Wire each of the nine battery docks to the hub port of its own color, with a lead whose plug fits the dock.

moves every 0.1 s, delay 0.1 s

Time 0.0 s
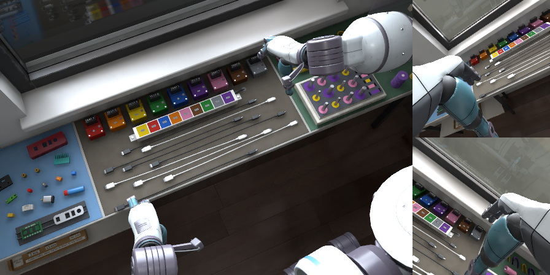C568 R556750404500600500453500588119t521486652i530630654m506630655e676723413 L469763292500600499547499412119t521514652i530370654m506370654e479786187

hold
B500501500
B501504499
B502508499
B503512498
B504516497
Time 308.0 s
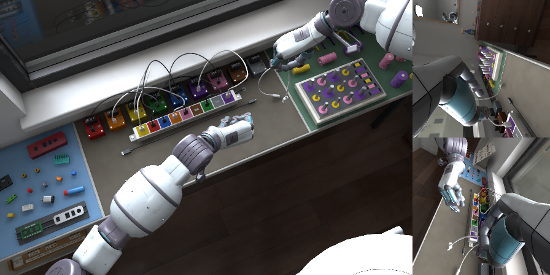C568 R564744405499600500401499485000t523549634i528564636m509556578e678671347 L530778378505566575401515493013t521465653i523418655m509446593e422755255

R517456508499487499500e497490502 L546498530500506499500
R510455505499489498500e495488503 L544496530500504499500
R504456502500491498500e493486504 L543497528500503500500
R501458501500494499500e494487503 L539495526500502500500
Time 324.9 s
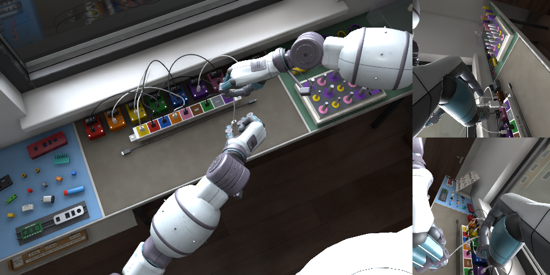C568 R523752386466594497406466493000t523549634i528564636m509556578e669686354 L528771369470567567414512450014t521466653i523418655m509445593e448779247

hold
hold
hold
L501501500
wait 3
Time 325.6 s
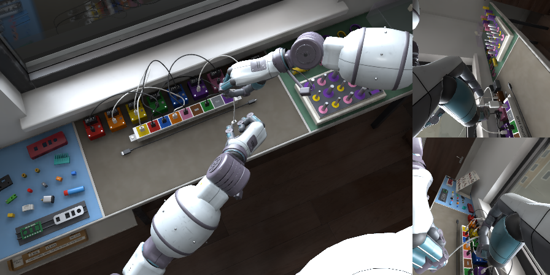C568 R523752386466594497406466494000t523549634i528564636m509556578e669686354 L528772369470567567414512450014t521466653i523418655m509445593e448779247

L497503506500500499500t500497500i500504500
L495506512501500499500t500496500i500506500
L495506513501500499500t500496500i501506500
L496505509t500496500i501506500
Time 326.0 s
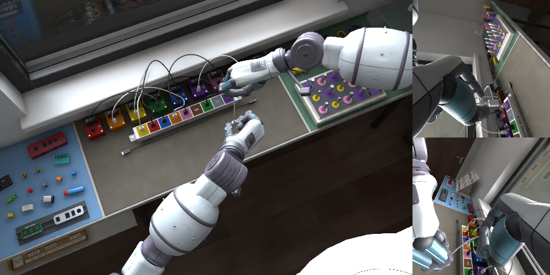C568 R523752386466594497406466494000t523549634i528564636m509556578e669686354 L527773372470567568415513450009t521463653i523422655m509445593e448779248

L497503505t500497500i501506500
L498501503t500497500i501506500
Lt500496500i501506500
L500500501t500496500i501506500
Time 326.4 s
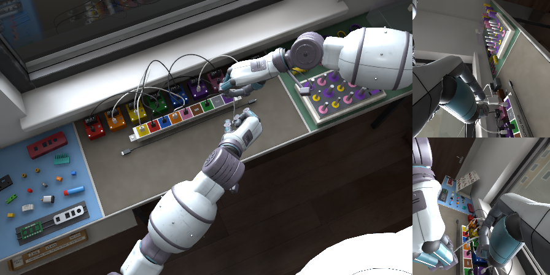C568 R523752386466594497406466494000t523549634i528564636m509556578e669686354 L526774374471567568415514450002t522460653i525429655m509445593e447778248

Lt500496500i500505499
Lt500496500i500504499
Lt500498500i500501500
Lt500497499i501504499m500500499
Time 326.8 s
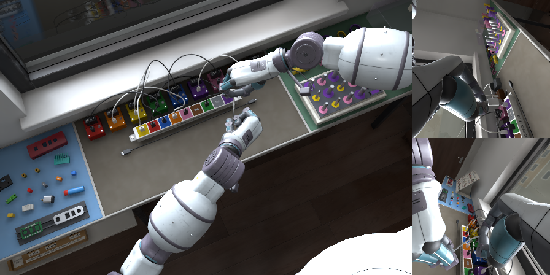C568 R523752386466594497406466494000t523549634i528564636m509556578e669686354 L526774374471567568415514450000t522456653i525433655m509445593e447778248

R499501501 L498501501t500497499i501506499m500500497
R491508506500498501500 L490504505500501500500m500501496
R481515512500495502500 L481508511501504500500m500500496
R471522521499493503500 L470513518501507500500t500496499m500500496
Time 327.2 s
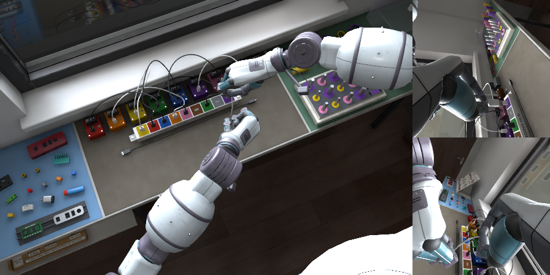C568 R520754387465594496407465491000t523549634i528564636m509556578e667687355 L524775375471567569414514451000t522456653i525435655m509446589e446778248

R464524527499492503500e457531519 L462515523502508500500
R461527530499491504500e451532519 L460517525502508499500t500495498i501506498m500500497
R463526530500491504500 L462517525502508499500t500494498m500500497
R468527532500492504500 L467516528t500493498i501507498m500500497
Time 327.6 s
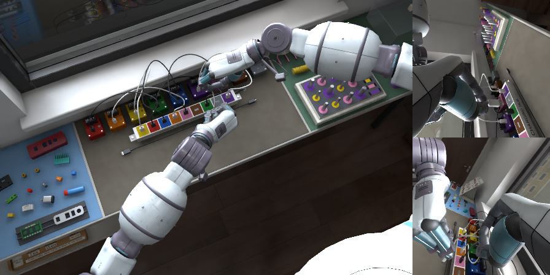C568 R505764398461592490411460480000t523549634i528564636m509556578e650700363 L509782385479565573409515461000t522456653i525435655m509445585e432768247

R474524534500492504500 L472515531501503500500i501507498m500500497
R480524532500493503500e451524507 L480519529m500500497
R485523528500494503500e456521504 L485523524t500491498i501508497m500499497
R490517519500495502500e466520500 L492523515m500499497
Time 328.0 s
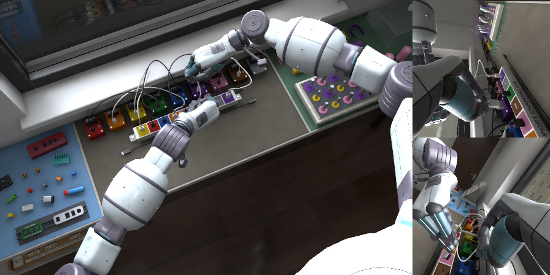C568 R494774412458589484416455470000t523549634i528564636m509556578e628714367 L499790397482565574408515465000t522457653i525436655m509445581e425760253

R496513509500496501500e478517498 L496519507
R500506503501498501500 L499511502
hold
R501500500 L500500499
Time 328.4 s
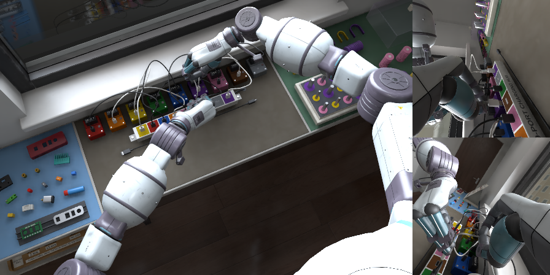C568 R492779415457588481419453466000t523549634i528564636m509556578e617721366 L497797401482564574408515465000t522455653i525435655m509444579e426760255

hold
hold
hold
L501500501500499499500
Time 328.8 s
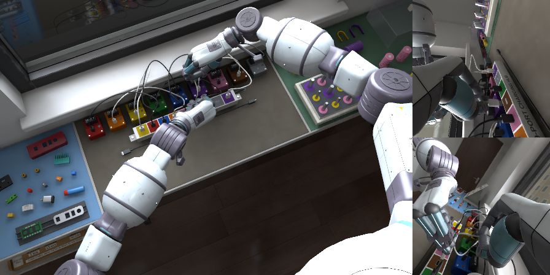C568 R492779415457588482419453466000t523549634i528564636m509556578e618721366 L497797400482564574408515465000t522455653i525435655m509444579e426760255

L501501500500497497500
L501501500499496496500
L501501500499495496500
L501500501500496497500
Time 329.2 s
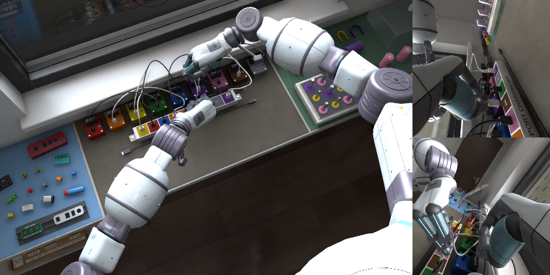C568 R493779415457588482419453466000t523549634i528564636m509556578e618721366 L497797400482566573410519461000t522455653i525435655m509444579e428762254

L501502499500497497500
hold
L500500500500499500500
hold
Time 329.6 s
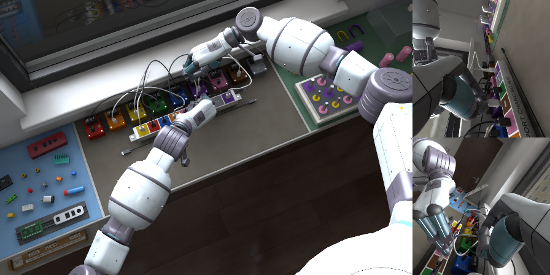C568 R492779415457588482419453466000t523549634i528564636m509556578e618720366 L497798400481567572412522457000t522455653i525435655m509444579e431765252

hold
R500503500 L500503500
R500505500 L501505500500501500500
R500506500 L501506499
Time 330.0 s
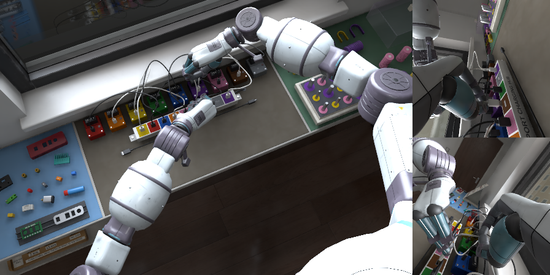C568 R493779415457588482419453466000t523549634i528564636m509556578e618721366 L497798400481567572412521457000t522455653i525435655m509444579e431766252

R500505500 L499505500
R500506500 L499507500
R500507500 L499507500
R499505500 L499508499
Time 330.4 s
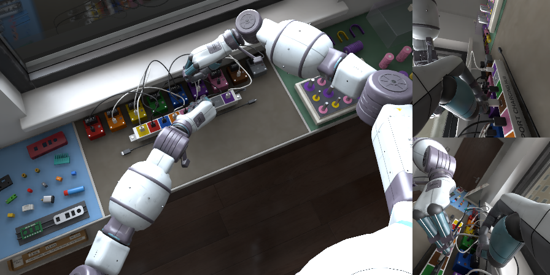C568 R493782415457588482419453466000t523549634i528564636m509556578e617722366 L497801400481566572412521458000t521455653i525434655m509444579e431766252

R499503500 L499510499500500500500
L498511499
R500501501 L498513499
L497514499
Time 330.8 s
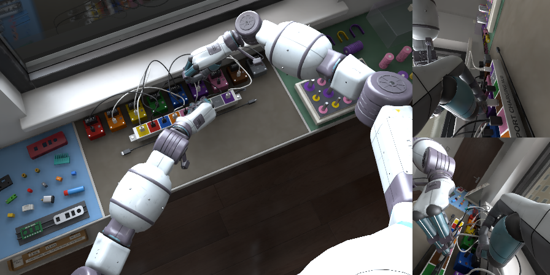C568 R492783415457588482419453466000t523549634i528564636m509556578e616723366 L497803400481566573412522458000t519454653i525434655m509444579e431766251

L497513500
L496512500
L496512500
hold
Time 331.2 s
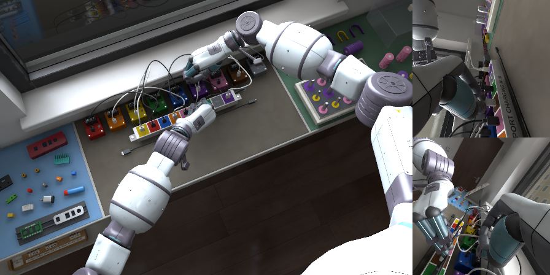C568 R493783415457588482419453466000t523549634i528564636m509556578e616723365 L497804400482565573412522458000t518452652i524432656m509444579e431766251

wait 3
R499499503
R499499504
hold
hold
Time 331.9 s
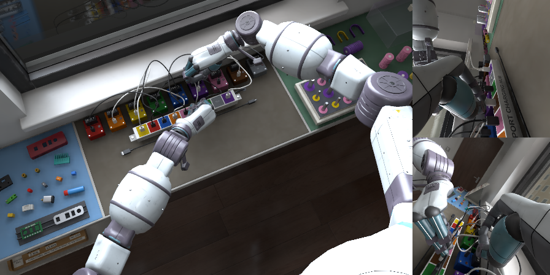C568 R493783415457588482419453466000t523549634i528564636m509556578e616723366 L497804400482565574412523458000t518452652i524432656m509444579e431766251

hold
Rt503510496i502491495m500500501 L499506500t504496499i502511497
Rt502498506i499504507m500499505 L501501500t504501500i501504498m500501504
Rt500477516i495525516m500498509 L501500501t504507501i499494500m500502509
Rt500464517i493540517m500500508 L500500500t503508501i498487500m500500508
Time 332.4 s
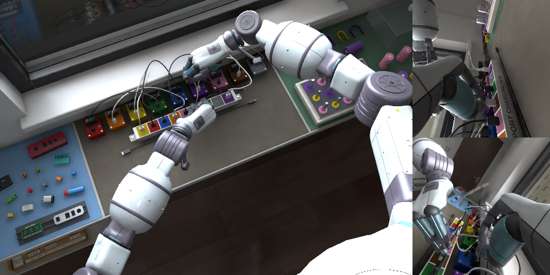C568 R492783416457588482419453466000t523550636i528564638m509555580e616723366 L497803399482566573412522458000t518453652i525433656m509445580e431767251

Rt500466512i495534510m500500508 L499500499t503507500i498483500m500500508
R500500500500500499500t500480504i498518502m500500507 L500498498t502506500m500500506
R500499500501500496500t499492501 L502492492t501502500i500498499
R500498499502500494500t498497500i500502500 L503487484
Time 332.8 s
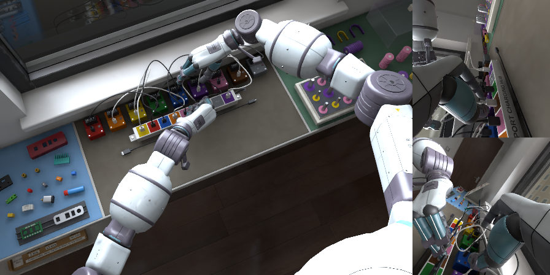C568 R492782416457588482418453466046t524513653i522604655m509554591e616723366 L497803399481566573412521458009t522462653i523419656m509446591e431767251

R499496499504500492500 L500484473500500501500t499499500i500504499e494502478
R499496499504500491500 L496483465500501502500i500502500e489500471
R500495499504500490500 L488486459499501503500i500501500e481494466
R500497499504500490500 L480492458499501503500
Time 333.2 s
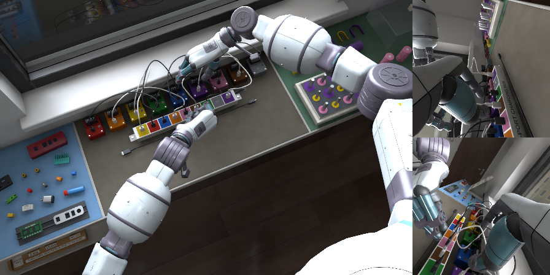C568 R493781416467593486414464464050t522510653i522606655m509554593e616716368 L497796389481566573411520458008t521462653i523422655m509446592e428767242

R499496500504499491500e495479507 L471501464499501503500
R499496500503499491500 L466510474
R499496500503500490500 L462521489499500501500
R500496499504500490500 L463528501
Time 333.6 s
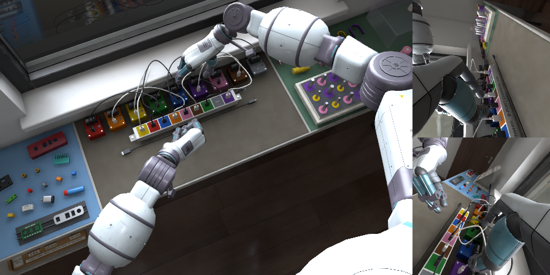C568 R493779416480598492410478462050t522510653i522606655m509554593e614708371 L486795374479566572410516459007t521462653i523422655m509446592e417760228

R500494500504500491500 L470530510
R501491501503500492500 L479531512500500500500
R502484501502500495500 L488526512
R503477501e503482503 L494520510
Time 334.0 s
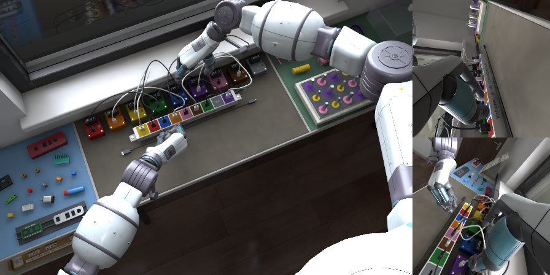C568 R494776417493600497408493461050t522510653i522606655m509554593e611700373 L473807376479566572410516459007t521462653i523422655m509446592e412755228

R503473501 L498511506
R503472501
R504470500
R504465499e508481501
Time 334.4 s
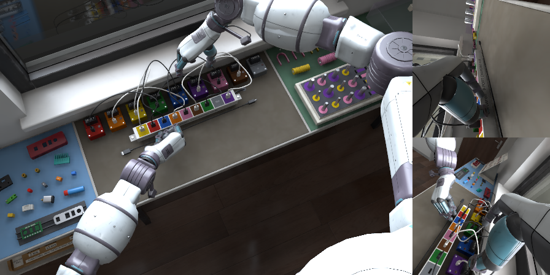C568 R495765417495600498408495461050t522510653i522606655m509554593e614693374 L471813379478566572410516459007t521462653i523422655m509446592e413755230

R506457496e511476501
R507453494499502500500e514475500
R503465489499508500500
R497480487499513499500
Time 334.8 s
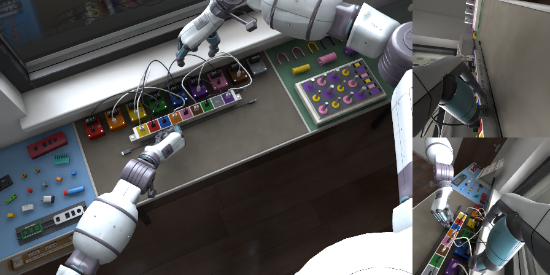C568 R497747416495600498407495462050t522510653i522606655m509554593e619684374 L471813379478566572410516459007t521462653i523422655m509446592e413755230

R492497487499517499500
R489506488499518500500
R488512487499518500500e506488499
R488511487499518500500e502484499
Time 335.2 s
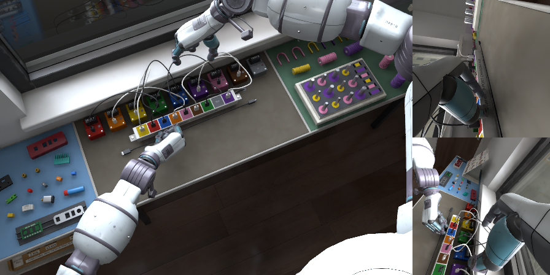C568 R495744410496600498401496485050t522510653i522606655m509554593e624678373 L471813379479566572410516459007t521462653i523422655m509446592e413755231

R488510487499518500500e500482499
R488511487499518500500e496481500
R488513487499519500500
R488512487499519500500
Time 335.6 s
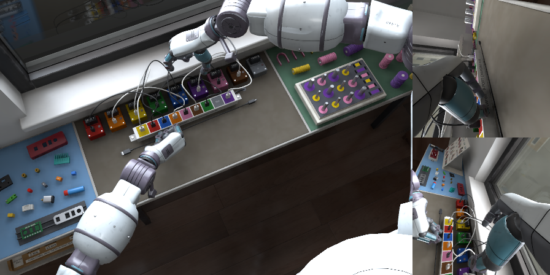C568 R490749405496600498401496512050t522510653i522606655m509554593e624671373 L471813379478566572410516459007t521462653i523422655m509446592e413755230

R488510487499518500500
R489511487499518500500e484482500
R489511487499518500500
R489511487499519499500
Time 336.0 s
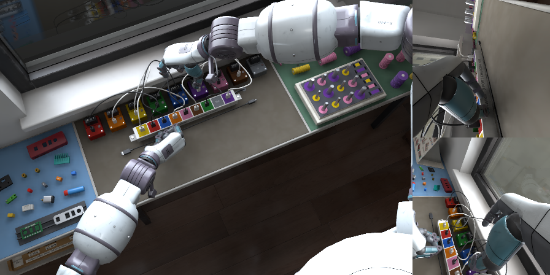C568 R485754399495600497408497539050t522510653i522606655m509554593e618663373 L471813379478566572410516459007t521462653i523422655m509446592e413755230

R488512487499519499500
R488512488499519500500e483509503
R488511487500519500500
R488511487500519499500
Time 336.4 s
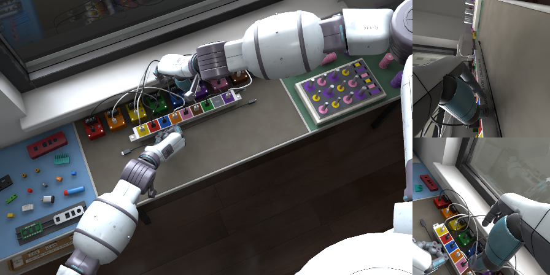C568 R480758394495600497422498562050t522510653i522606655m509554593e612664374 L471813379478566572410516459007t521462653i523422655m509446592e413755230

R488511487499518499500
R488512488499518499500e475510501
R488512488500518499500e473509500
R489511488500517499500e473509500
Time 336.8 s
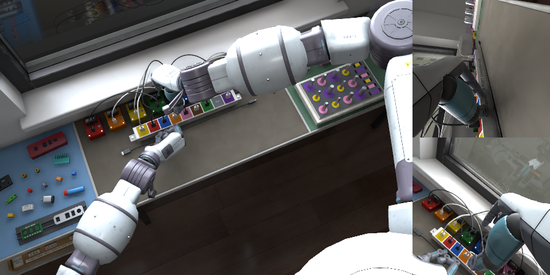C568 R475763389495600497442499581050t522510653i522606655m509554593e602669375 L471813379478566572410515459007t521462653i523422655m509446592e413755230

R492509490499514499500e478508500
R494506493500510500500e484505500
R497502497500505500500
hold
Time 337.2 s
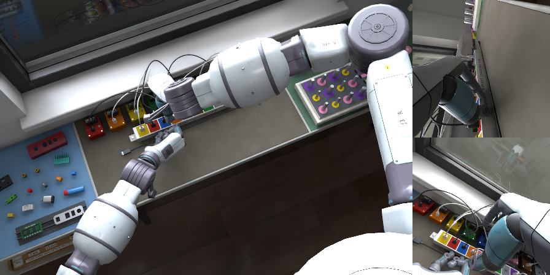C568 R471767385495600498460500592050t522510653i522606655m509554593e593672375 L471813379478566572410516459007t521462653i523422655m509446592e413755230

hold
hold
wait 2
R500501499
hold
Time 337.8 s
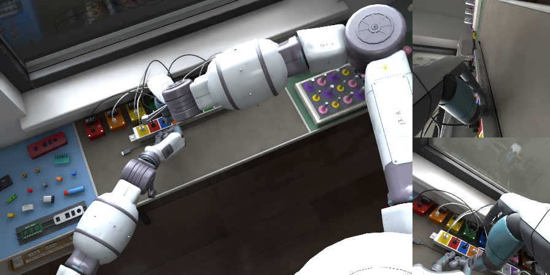C568 R471767384495600498461500592050t522510653i522606655m509554593e592672375 L471813379478566572410516459007t521462653i523422655m509446592e413755230

R500501499
hold
hold
L500503500
L500507500
